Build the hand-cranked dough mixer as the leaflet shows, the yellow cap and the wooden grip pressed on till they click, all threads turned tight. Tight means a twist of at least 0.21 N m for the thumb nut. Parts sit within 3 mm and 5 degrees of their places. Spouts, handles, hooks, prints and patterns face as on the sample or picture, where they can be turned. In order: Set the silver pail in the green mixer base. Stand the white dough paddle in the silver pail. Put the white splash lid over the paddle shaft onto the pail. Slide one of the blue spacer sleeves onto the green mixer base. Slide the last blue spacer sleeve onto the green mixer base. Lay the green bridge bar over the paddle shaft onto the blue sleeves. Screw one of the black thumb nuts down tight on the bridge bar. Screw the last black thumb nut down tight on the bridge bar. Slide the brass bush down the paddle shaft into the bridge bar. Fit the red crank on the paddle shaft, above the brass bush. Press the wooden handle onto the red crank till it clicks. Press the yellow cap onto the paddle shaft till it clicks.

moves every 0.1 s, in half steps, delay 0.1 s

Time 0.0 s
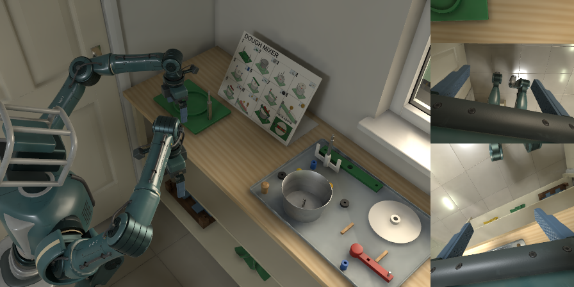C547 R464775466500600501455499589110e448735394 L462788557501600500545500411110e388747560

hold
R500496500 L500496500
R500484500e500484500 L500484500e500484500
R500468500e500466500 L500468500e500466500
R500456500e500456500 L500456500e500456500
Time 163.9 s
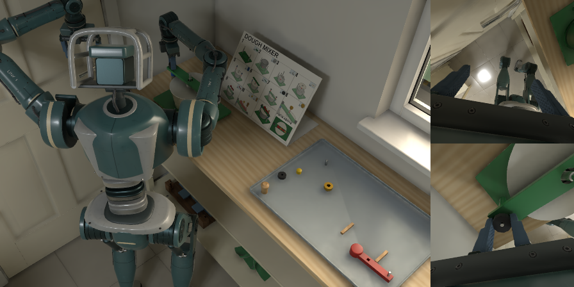C547 R450809648499600501510501401029e496762587 L378760599500600501600500491110e317719556

R502500498498598502500
R502500498498584502500
R502500498498550502500
R502500498498518502500
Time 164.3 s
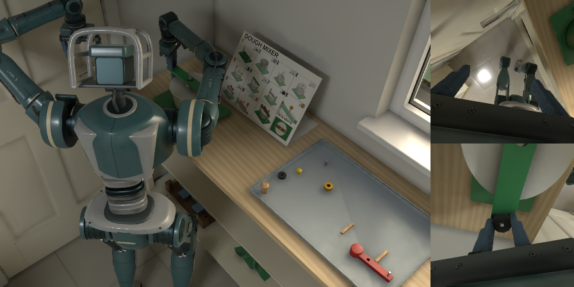C547 R450809648499600501454501411029e496763587 L378760599500600501600500491110e317719556

R502500498500504502500
hold
hold
R500500500500500500500
hold
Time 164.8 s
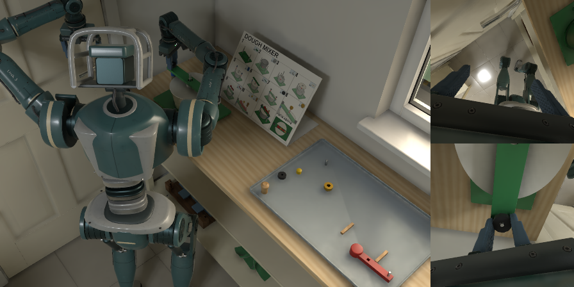C547 R450809648499600501453501412029e496763587 L378760599500600501600500491110e317719556

hold
hold
R500500500500500500510
hold
hold
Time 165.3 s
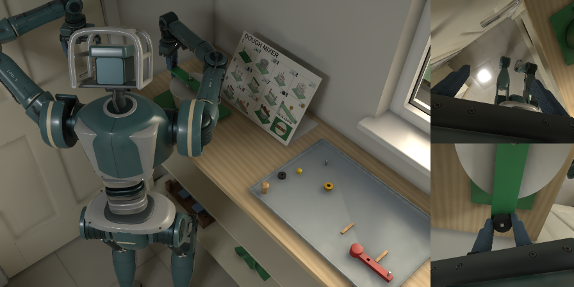C547 R450809648499600502453501412039e496763587 L378760599500600501600500491110e317719556

hold
R500500498500498500500
R502500498500474500500
R502500498500440500500
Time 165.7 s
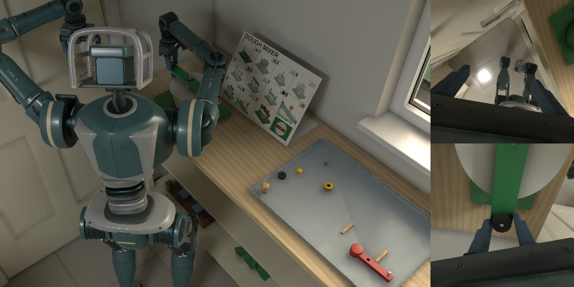C547 R450809648499600501459501409039e496763587 L378760599500600501600500491110e317719556

R502502498500414500500
R500502500500400498500
R500500500500394498500
R500498500500390498500
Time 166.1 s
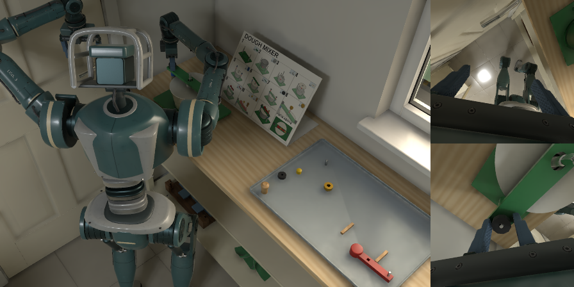C547 R450809647499600501528501404039e496763587 L378760599500600501600500491110e317719556

R500500500502390498500
R500500500502390498500
R500500500502392498500
R500500500502392498500
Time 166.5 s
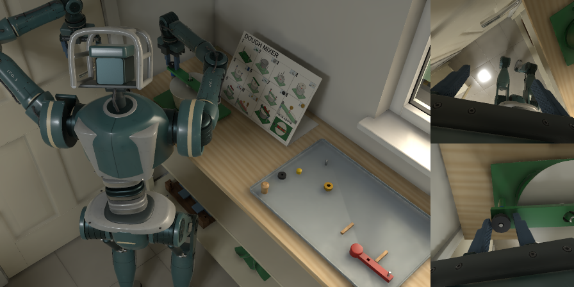C547 R451809647500600501589501454039e496762587 L378760599500600501600500491110e317719556

R500500500502390498500
R500500500500392498500
R500500500500392498500
R500500500502390498500
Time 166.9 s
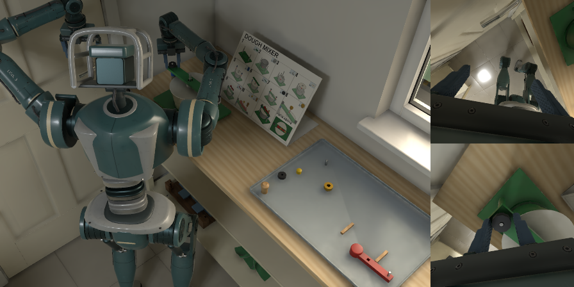C547 R450809647500600501595500531039e496762587 L378760599500600501600500491110e317719556

R500500500502390498500
R500500502502392498500
R500500502500392498500
R500500500500392498500
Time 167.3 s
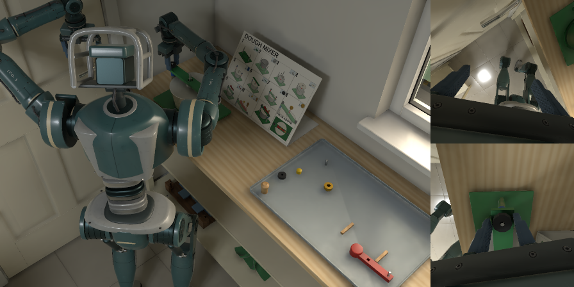C547 R451809648500600502543498590039e496762587 L378760599500600501600500491110e317719556

R498500500502392498500
R500500500502392498500
R500500500500390498500
R500500500500392498500
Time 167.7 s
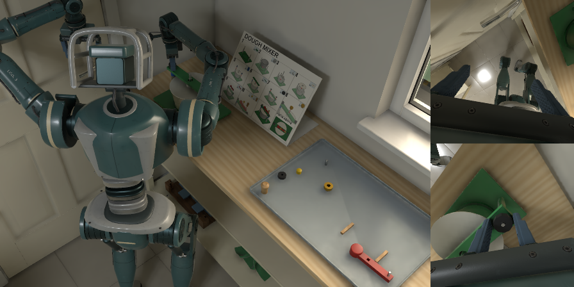C547 R451809648499600502464498593039e497762587 L378760599500600501600500491110e317719556

R500498500502392498500
R500498500502392498500
R500500500500400498500
R500500500500414498500
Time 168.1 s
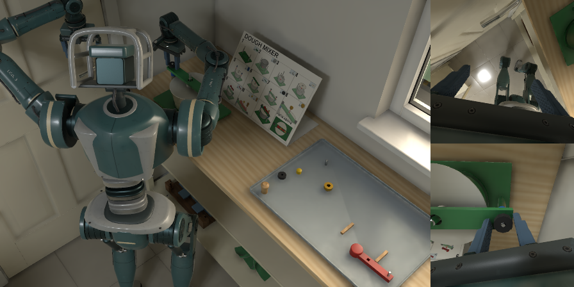C547 R450809648499600502409498542039e497762587 L378760599500600501600500491110e317719556

R500500500500444498500
R500500500500476500500
hold
R500500500500500500461
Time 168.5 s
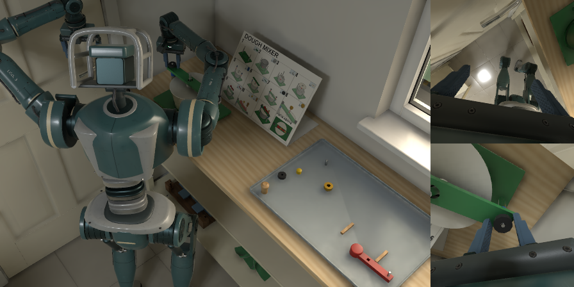C547 R450809648498600502401498517039e497762587 L378760599500600501600500491110e317719556

hold
hold
hold
R502500500500504500500
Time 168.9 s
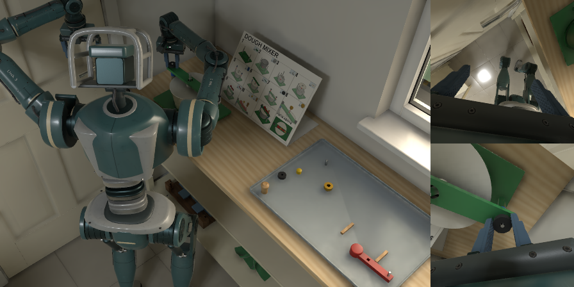C547 R450809648499600502401498517031e497762587 L378760599500600501600500491110e317719556

R502500500500528500500
R502500500500558502500
R502500500500582502500
R502502500500598502500
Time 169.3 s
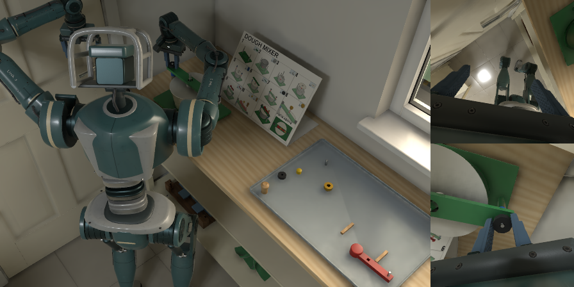C547 R450809648499600502414498552031e497762587 L377760599500600501600500491110e317719556

R502502500500604504500
R502502500500606504500
R504502500500606504500
R504502500500608504500
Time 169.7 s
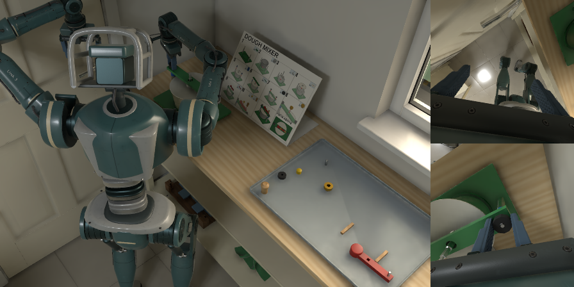C547 R450809648500600502465498593031e496762587 L378760599500600501600500491110e317719556

R504502498500608504500
R504502498500606502500
R504502498500606502500
R504502498498606502500
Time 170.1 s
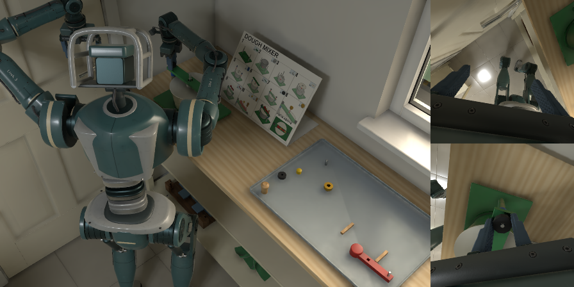C547 R450809648500600502541498591031e496762587 L378760599500600501600500491110e317719556

R504502496498606502500
R504502496498608502500
R504502496498606502500
R504502496496608502500
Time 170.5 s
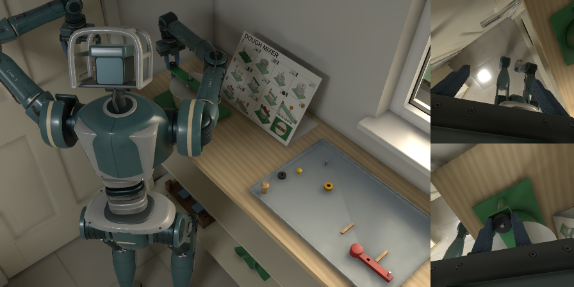C547 R450809648500600502596499527031e496762587 L378760599500600501600500491110e317719556

R502502496496606502500
R502502496496606502500
R502502496498598504500
R502502496498588504500
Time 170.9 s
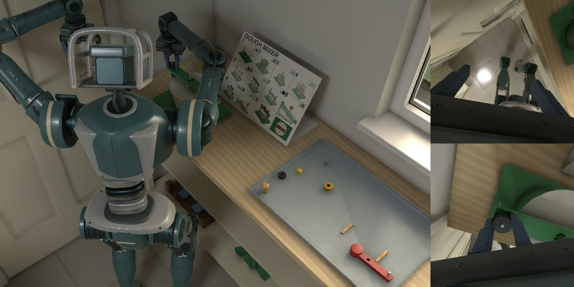C547 R450809648500600501589500454031e495762587 L378760599500600501600500491110e317719556

R502500496498568502500
R502500496498552502500
R500500496498544502500
R500500496498542502500
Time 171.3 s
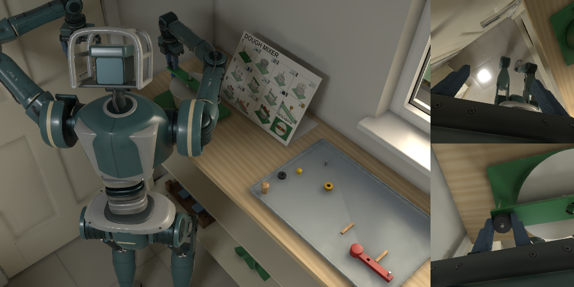C547 R450809648500600501562501422031e495762587 L378760599500600501600500491110e317719556

R500500496500540502500
R500500496500540502500
R500500496500542502500
R500500496500542504500
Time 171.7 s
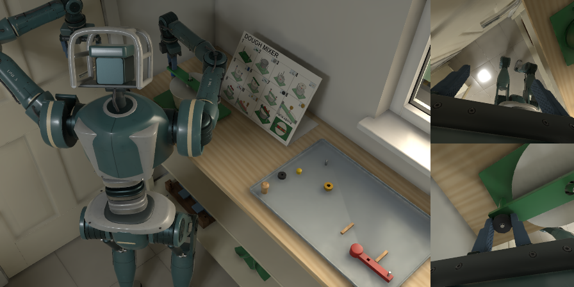C547 R450809648500600501537501407031e495762587 L378760599500600501600500491110e317719556

R500500496500542504500
R500500496498540502500
R502500498498534500500
R502500498500522500500
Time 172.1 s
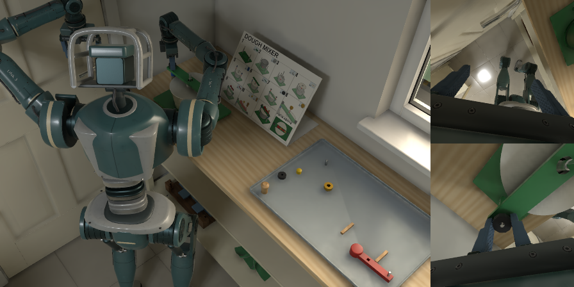C547 R450809648499600501510501401029e496762587 L378760599500600501600500491110e317719556

R502500498500516500500
R502500496500514500500
R502500496500516500500
R502500498500516500500
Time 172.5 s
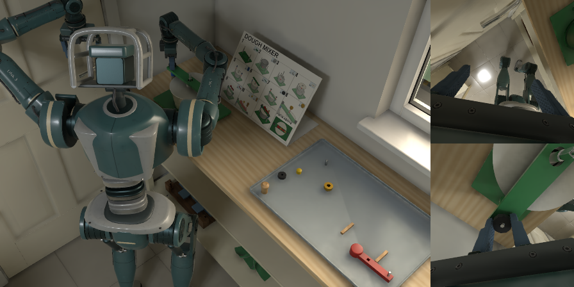C547 R450809648499600501500501400029e496762587 L378760599500600501600500491110e317719556

R500500498500500500500
hold
hold
hold
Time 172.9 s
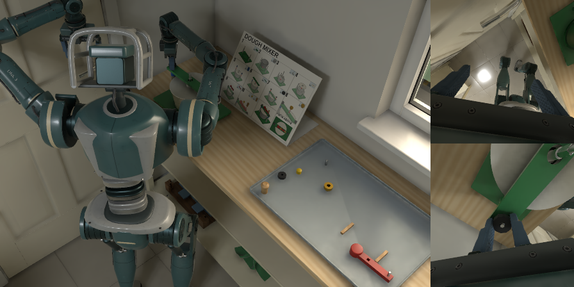C547 R450809648499600501500501400029e496762587 L378760599500600501600500491110e317719556

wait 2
R500500498500502500500
R500500498500504500500
hold
R500500498500504500500
hold
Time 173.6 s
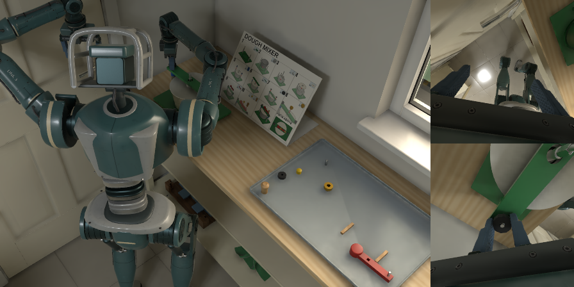C547 R450809648499600501498501400029e496762587 L378760599500600501600500491110e317719556

hold
R500500498500514500500
R500500498500522500500
R500500498500518500500
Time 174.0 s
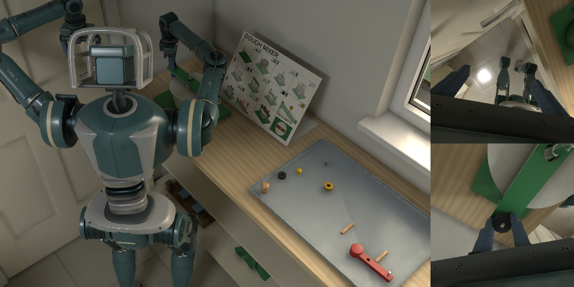C547 R450809648499600501491501400029e496762587 L378760599500600501600500491110e317719556

hold
hold
R500500498500502500514
hold
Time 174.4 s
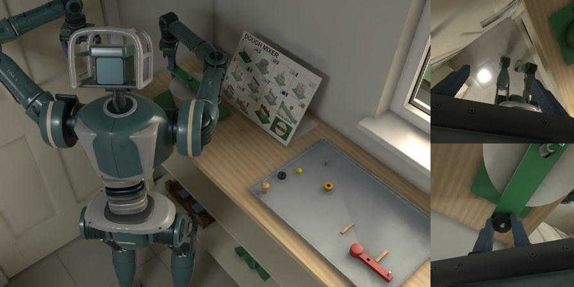C547 R450809648499600501488501401029e496762587 L378760599500600501600500491110e317719556

hold
hold
R500500502
hold
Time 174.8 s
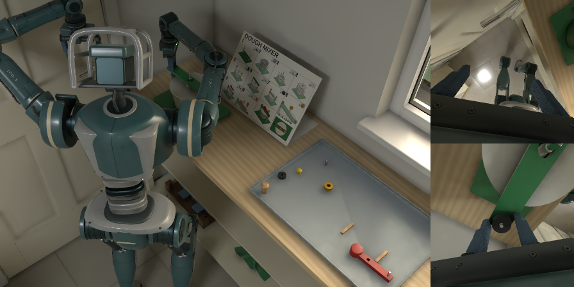C547 R450809648499600501488501401043e496762587 L378760599500600501600500491110e317719556

hold
hold
R502480498
R507458493500496500500
R522450479500484500500
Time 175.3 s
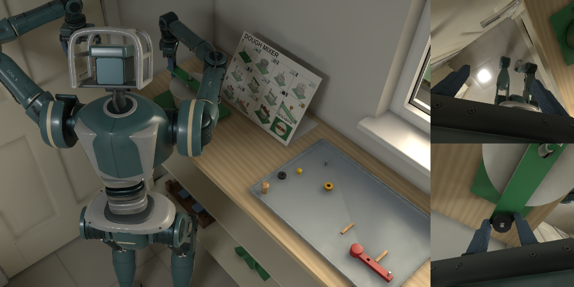C547 R451807647499600501488501401043e497760587 L378760599500600501600500491110e317719556

R538454463500470500500
R556460447500456500500
R567470436498446500504
R572484429498440500500
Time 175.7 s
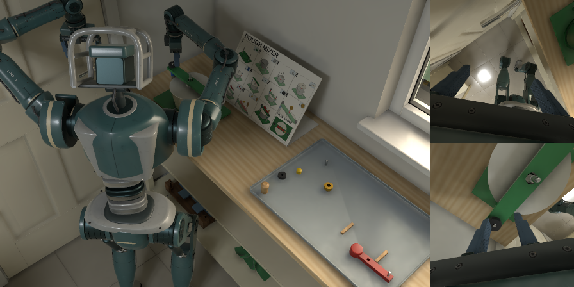C547 R458798640499600501508502400043e507758584 L378760599500600501600500491110e317719556

R576494427498438500500
R578502427498438500500
R580506424498436500500
R580510424500436500500
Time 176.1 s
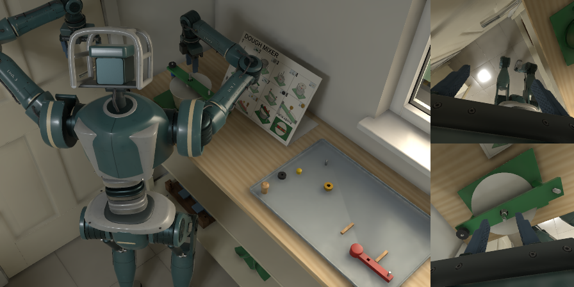C547 R477796623499600500556501417047e532760570 L378760599501600501600500491110e317719556

R578514425500438498500
R578518425498438498500
R578522427498438498500
R576528429498440500500
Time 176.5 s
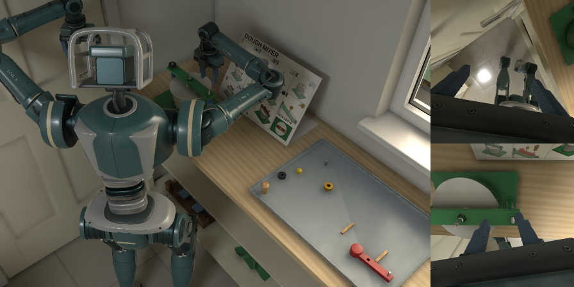C547 R494799607499600500587501451047e547763553 L378760599501600501600500491110e317719556

R574536429500440500500
R571542431500442498500
R571548431500442498500
R571550433498442498500
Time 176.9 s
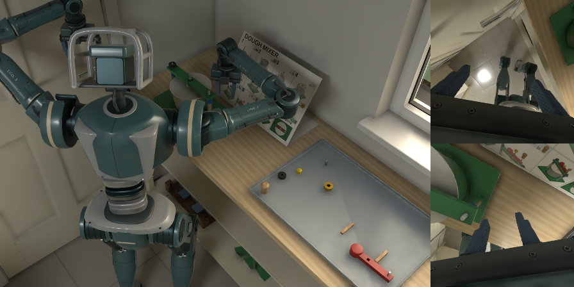C547 R509807592500600500600500493047e557767532 L378760599501600501600500491110e317719556

R571548433498444500500
R571548433500444500500
R571548433500444500500
R571550433500442498500
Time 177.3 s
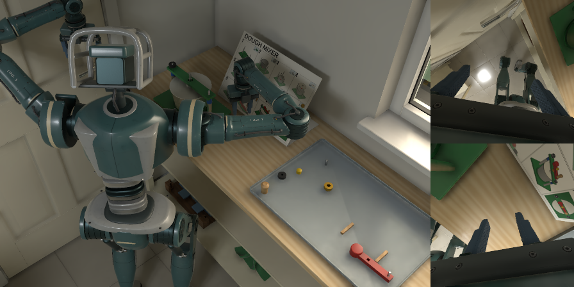C547 R525818578500600500594501533047e560766509 L378760599500600501600500491110e317719556

R571550433500442498500
R569548434500444500500
R567544436500446500500e481486426
R560542445500452498500e482492436
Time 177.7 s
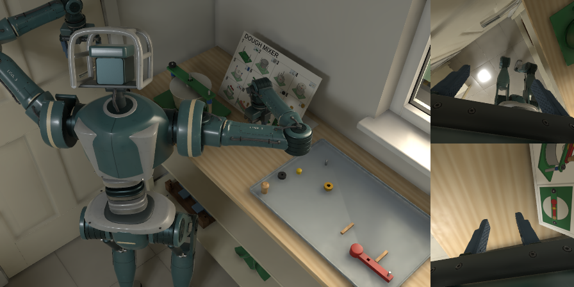C547 R540829564500600500573500568047e557762490 L378760599500600501600500491110e317719556

R549540454500460498500
R533536468500472500500
R520530482500484500500
R509518493
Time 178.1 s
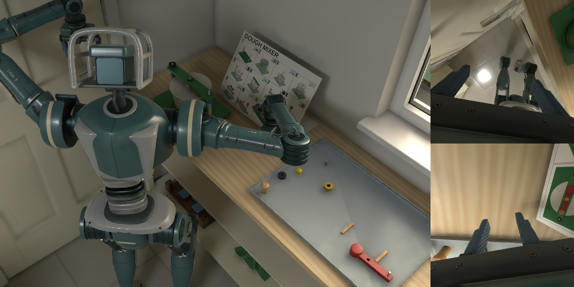C547 R549836556500600500554500584047e555761484 L378760599500600501600500491110e317718556

R502506498500498500500
hold
R498498500
hold
hold
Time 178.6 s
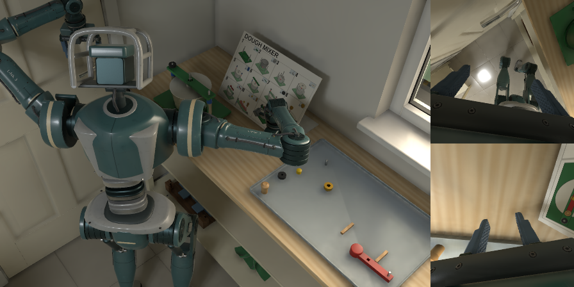C547 R550838555500600500551500586047e555760484 L378760599500600501600500491110e317718556

hold
R498500502
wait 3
B496499497
B484495489
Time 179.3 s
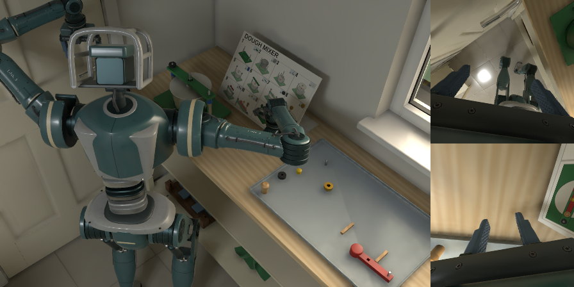C547 R549838555500600500552500586047e555760483 L378760599500600501600500491110e317718555

B469491478
B461489473
B464489475
B477493484
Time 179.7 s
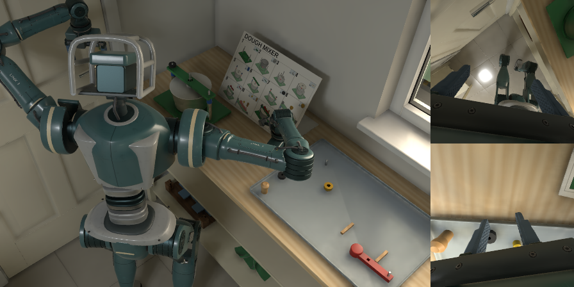C547 R555838534500600500557500582047e556760460 L386760588500600501599500485110e324718548

hold
hold
hold
hold
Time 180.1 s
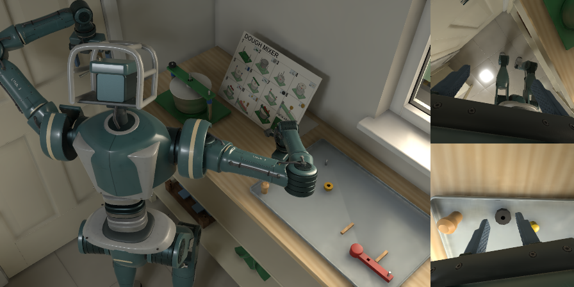C547 R556838528500600500558500581047e556760456 L388761585500600501599500483110e324718547

hold
hold
hold
R500502500
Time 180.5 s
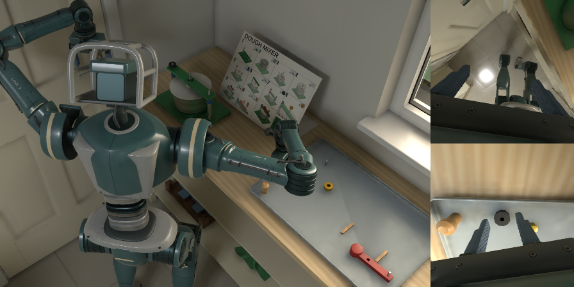C547 R556838528500600500558500581047e556760457 L388760585500600501599500483110e324718547

R502506498500502500500
R504510496500504500500
R504510496500506500500
R504510496
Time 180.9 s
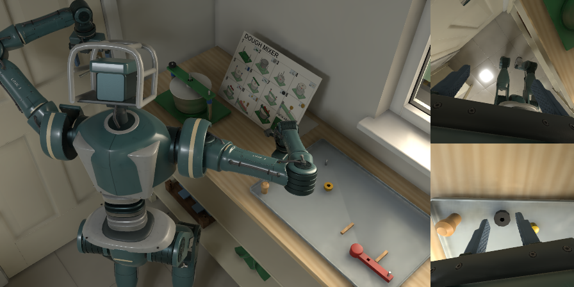C547 R556840528500600500560500580047e556760456 L388760585500600501599500483110e324718547

R502512498500502500500
R500512498
R500512500
R500512500
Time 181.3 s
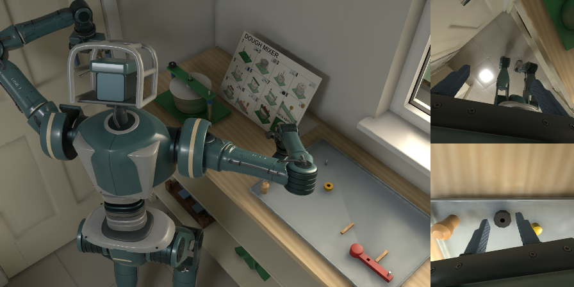C547 R557842527500600500561500579047e556760457 L388760585500600501599500483110e324718547

R500512500
R500510500
R500508500
hold
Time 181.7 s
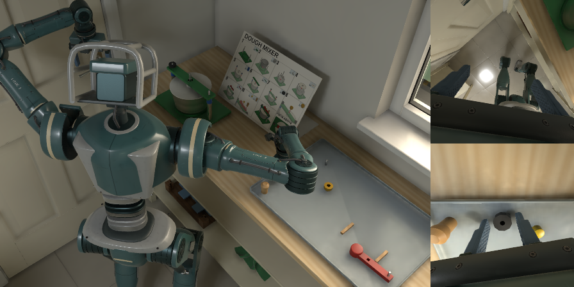C547 R557845527500600500561500579047e556760458 L388760585500600501599500483110e324718547

hold
R500500500500500500460
R500500500500500500460
R500500500500500500460
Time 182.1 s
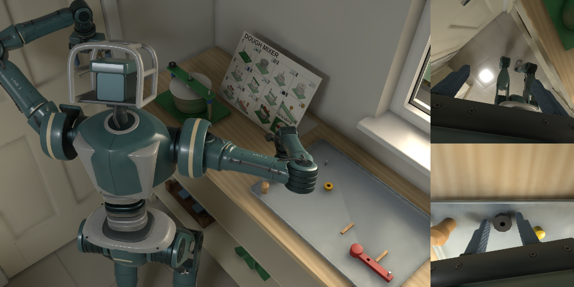C547 R557845527500600500561500579037e556760458 L388760585500600501599500483110e324718547

R500500500500500500463
hold
hold
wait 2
R496480504500498500500
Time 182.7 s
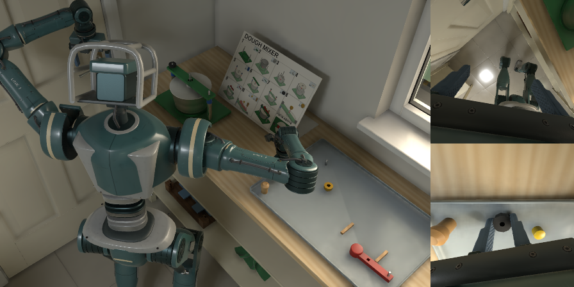C547 R557845527500600500561500579029e556760458 L388760585500600501599500483110e324718547

R491460511500492500500
R475452527500476500500
R461450545500462500500
R449452562498450500500
